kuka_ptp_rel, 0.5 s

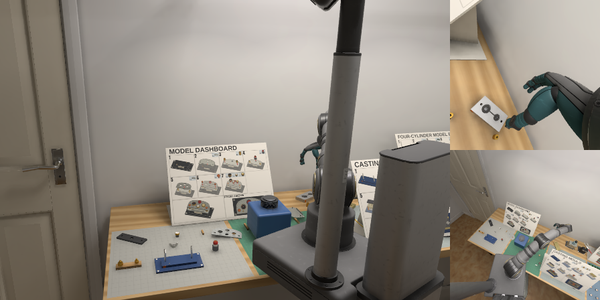R joints 45 56 -13 53 50 60 -79, 498 -400 978, 0 0 -100, 99 11 0, 69, tips 13 -2 104, 18 80 105, 3 80 105. Torso joints 588. Base. Camera -529 777 1472, 79 -55 -27, -57 -82 1

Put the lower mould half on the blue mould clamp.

PTP_REL {A1 1.68, A2 8.62, A3 3.85, A4 0.89, A5 2.58, A6 -8.02, A7 -7.25}
GRIP(69.3)
SET_base({forward 0.0, left 0.0, turn_left -0.04})
